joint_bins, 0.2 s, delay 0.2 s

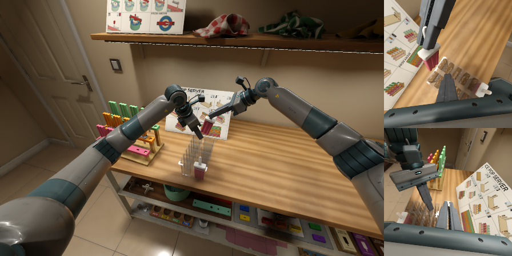R joints 79 19 -66 73 -79 63 -37, 750 79 1111, 11 77 -63, 99 -12 2, 5. L joints 60 29 -45 101 -115 96 2, 685 120 1021, 27 -33 -90, -78 -62 0, 0. Torso joints 752. Base. Head 14 37. Camera 142 23 1491, 77 20 -61, 25 -97 0

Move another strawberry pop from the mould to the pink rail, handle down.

94 130 155 145 148 101 103 0 118 135 151 123 153 120 146 80 128 128 128 128 128 128
